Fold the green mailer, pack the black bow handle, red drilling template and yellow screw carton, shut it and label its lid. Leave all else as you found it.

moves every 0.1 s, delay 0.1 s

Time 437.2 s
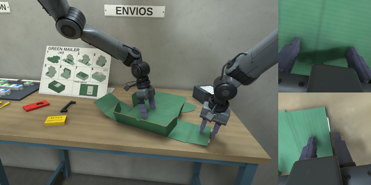C522 R574603398497598517588511455036e589483331 L518603441523597489455500411093e436502435

R492501500
R491491500
R492481500
R487472500502500501500
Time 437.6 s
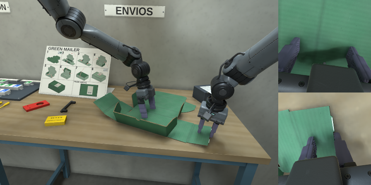C522 R572601399498599517588510454037e589483332 L518603441522597489455500411093e436502435

R483466500505500501500
R478463500508500501500e513484494
R474463500510501501500
R470465500512502501500
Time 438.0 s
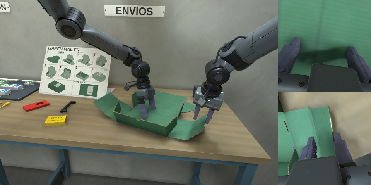C522 R566586402501597525589510455036e592477327 L518603441522597489455500411093e436502435

R466469500513501500500
R463475500512501500500
R466478501511501501500
R487473500509501500500
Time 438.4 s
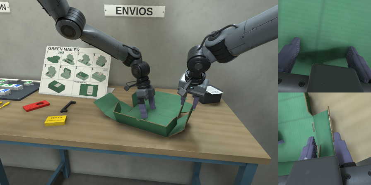C522 R552573409509591541589511455036e592477324 L518603441523597489455500411093e436502435

R508467499506501500500
R511477499
R504493500
hold
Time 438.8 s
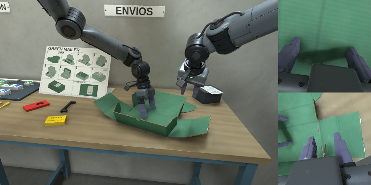C522 R553563409513588546588511455036e594472320 L518603441523597489455500411093e436502435

hold
R498506507499487497540 L501484497500499499460
R495511515497474495540 L502460493501499499460
R493512520497471494540e493502521 L506452483506500500460
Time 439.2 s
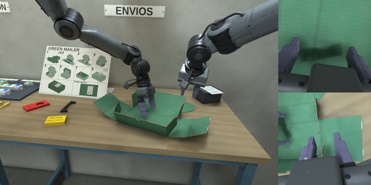C522 R553565411508589546594508467036e594472321 L518598440523597488455500411093e434503436

R495512519497471493540 L511459469511500500500
R495513516496470494540 L515466456514500500465
R495513517496470494532 L514472453515500500500
R495512518497471494500 L512482451515499500500
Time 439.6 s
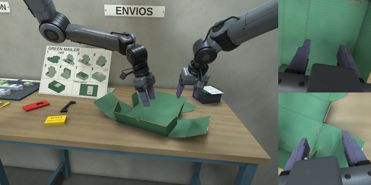C522 R554570419494592538599501512073e595474331 L516580424530595504455518412053e420506436

R495513517497471494500 L509492447515499500500
R496512515497472494500 L507499446514500500500
R496511516497474494500 L505504451513500500500
R497511517497474494500 L506519471510500500500
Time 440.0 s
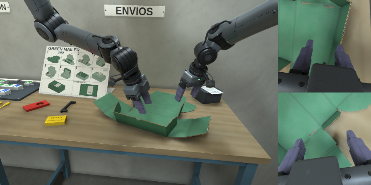C522 R555575427486595526584498554083e593477344 L510577402539589523458539418044e415506437

R497512517497472494500 L509539495505500500500
R496515517497472494500 L511547512
R495520515495475494500 L511545518
R494528509493483495500 L507530513
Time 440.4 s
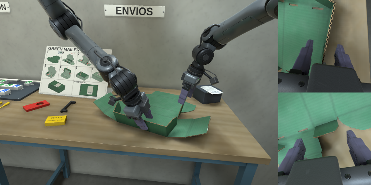C522 R557582434483598511554500584083e588479361 L513594400541586529460546421044e429503437

R494534503491493496500 L502512505
R496526499493499497500
R498511500
hold
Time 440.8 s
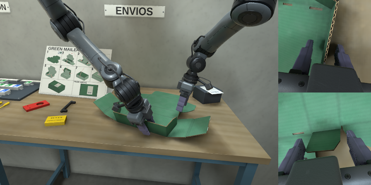C522 R556593437482598497545510589083e576484378 L515599402541587528460545420044e432505433

hold
hold
hold
L501500500
L502500499
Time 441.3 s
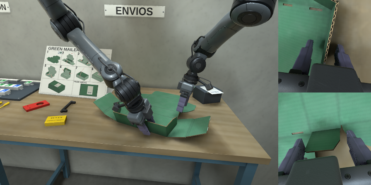C522 R556593437483598498545510589083e576484378 L515599401541587528460545420044e431505434

hold
R500500499
hold
hold
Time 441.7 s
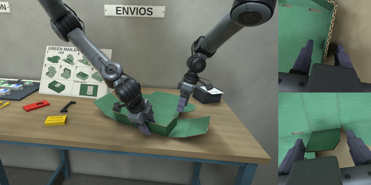C522 R556593437483598498545510589083e576484378 L516599401541587528460545420044e432505433

L500500500500500500460
L500500500500500500460
L500500500500500500460
hold
L500500500500500500470
hold
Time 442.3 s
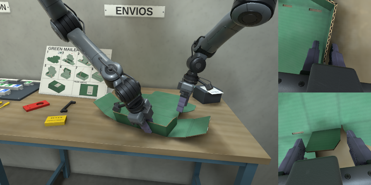C522 R556593437483598498545510589083e576484378 L516599401541587528460545420016e432505433

hold
hold
R499500499
R499500493e505497499 L500501501
R500499489e509497497 L500501501498500500500
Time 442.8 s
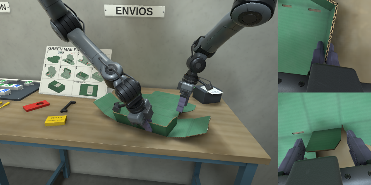C522 R556593437483598498545510589083e576484378 L516599401541587528460545420007e432505433

R501497491 L501501502493500500500
R500494494 L500502503489500500500
R500492492 L500502504487499500500
R500491489 L499503504487499500500
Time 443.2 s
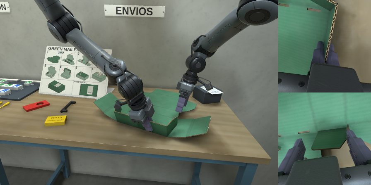C522 R554592433483599498545510589084e579483375 L516599401537591520457536417007e428506432

R500491486 L499503504487499500500
R500491483 L499503505487499500500
R499492479 L499504505487499500500
R500493475 L499504504489499500500
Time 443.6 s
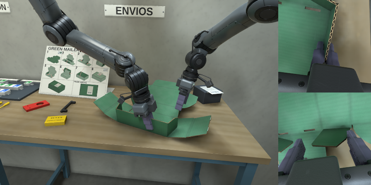C522 R552587430483599499546509588085e583481370 L517599402528596502455515412007e426508429

R501496474
R501500473 L499504502499498500500
R500503472
R501506472
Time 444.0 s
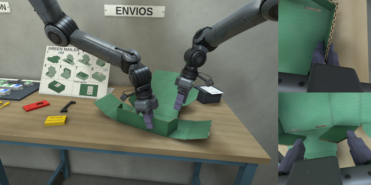C522 R549583422484599500546507589084e587480363 L517599403524597493454505411007e428508428

R501510474498499500500
R501513476499499499500
R501515480500500499500
R501516483500500500500
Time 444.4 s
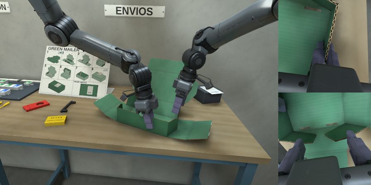C522 R545584415485599503545504589084e589480356 L517599403524597493454505411007e428508428

R501517485499500500500
R500517488
R497515492
R495513497
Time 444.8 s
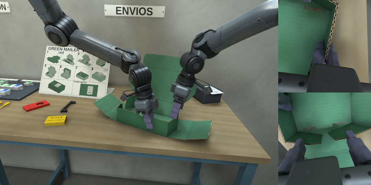C522 R543586410487599508545499589082e589481351 L517599403524597493454505411007e428508428

R495511499
hold
hold
R498510501 L498504499500500500521
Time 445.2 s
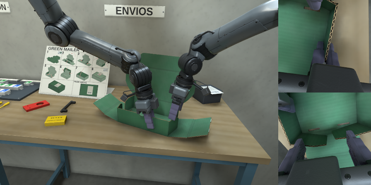C522 R542587410487599506546500589082e589482352 L518599403524597494455505411007e428509428

L497500499
L491480498e489498504
L483459498499499500500
R499510501 L471456503499492498500
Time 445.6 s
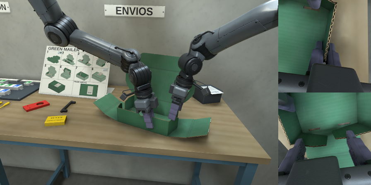C522 R541587410487599506546501589082e589482353 L516595403524597494455505411018e427508430

L461466506499485496500
L453478509498478494500
L451485511497472492500
L449489512497470492500
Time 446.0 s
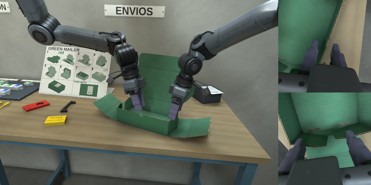C522 R541587410487599506546501589082e589482352 L503580412530595495475503403028e407508434

L448492513498470492500
L448495515498471492500e448483473
L448497515498471492500e454481474
L448499517498470491500e460480472
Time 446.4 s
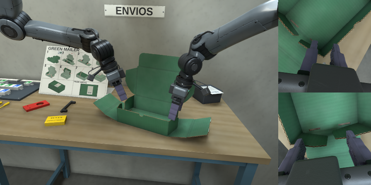C522 R541587410487599506546501589082e589482353 L486576426539592503520494402028e380503433

L448501516498470491500e465479473
L448501517498471492500
L448502517498471492500
L449504517498471492500
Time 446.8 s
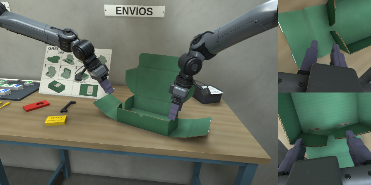C522 R541587410487599506545501589082e589482353 L468576443545588514560482423028e361494429

L450508516497473492500
L458521514494481491500
L468536511490491490500
L480546508487500490500
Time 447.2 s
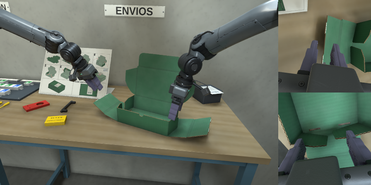C522 R541587410487599506546501589082e589482353 L452581458546586522582468454028e352488426

L492548505487504490500
L509532502492503493500
L521514500497501496500
L515504499e507505506
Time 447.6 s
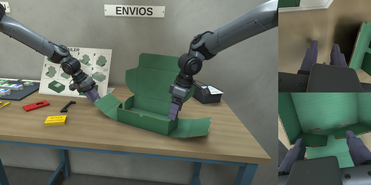C522 R541587410487599506546501589082e589482353 L451599462551586502580454461028e362495429

L504500500e501500504
hold
hold
hold
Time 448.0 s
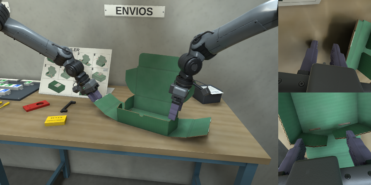C522 R541587410487599506545501589082e589482353 L454601460552586501579453461028e364497429

hold
hold
L497499501
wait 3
L507491501500500499530
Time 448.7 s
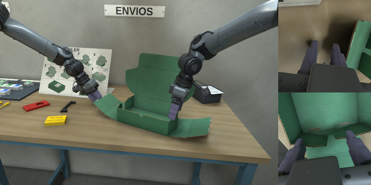C522 R541587410487599506545501589082e589482353 L454600460552586501579453461028e364497429

L516483501
L519480501500500498500
L520479501500500497500
L527474501500499495500
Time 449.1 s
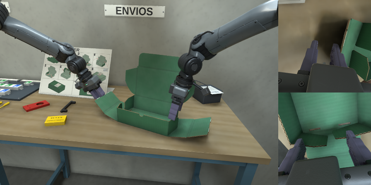C522 R541587410487599506545501589082e589482353 L459594458554584501578451462028e364496429

L535469501500499492500
L543472500500500491500
L544479500500500492500
L544488500500500494500
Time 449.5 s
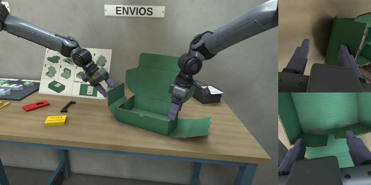C522 R541587410486599505545501589082e588482353 L473582451561579497574442465058e365497429

L540496500
L531502501e519512508
L522507501500500501500e515509508
L515510500500500503500
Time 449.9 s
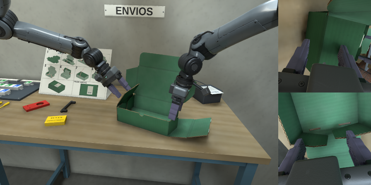C522 R541587410486599505545501589082e588482353 L489580443564576495571438466058e374503427

L513512499500500506500
L511513500500500511500
L510512500500500514500
L506510500500500517500
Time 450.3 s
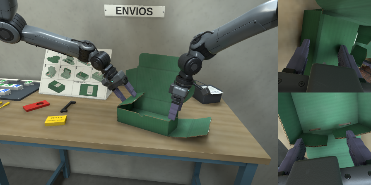C522 R541587410486599505545501589082e589482353 L494584441558582499576446464058e382507427

L502508499500500518500
L502509499500500518500
L501512500500501518500
L500514500500500515500
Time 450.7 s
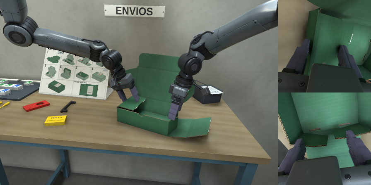C522 R541587410486599505545501589082e589482353 L496588440537593509586470459058e392510428

L500515500500500512500
L500514499
L499512499500500502500
hold
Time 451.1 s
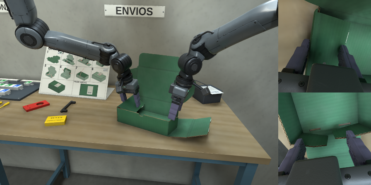C522 R541587410486599505545502589082e589482353 L496593440521596516589488457058e401511428

L499503500
hold
hold
L497504501503500500490
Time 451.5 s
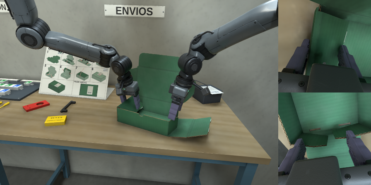C522 R541587410486599505545501589082e589482353 L496595440521596516589488457058e402511428

L495507501506500501490
L493509500509499501474
L492509500511499501500
L492508500511499500500
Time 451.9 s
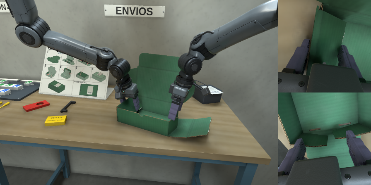C522 R541587410486599505545501589082e589482353 L496597441523594524589489456058e400510430

L493505500510499500500
L498503499506500500500e498495508
L499502499502500500500
L499501500500500500497
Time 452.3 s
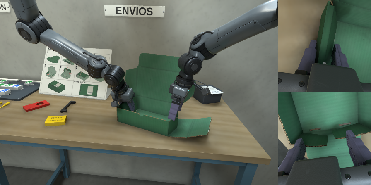C522 R541587410486599505545502589082e588482353 L493599442528589536589490456033e399507435

L499501500500500500500
hold
hold
L497501500503500503490
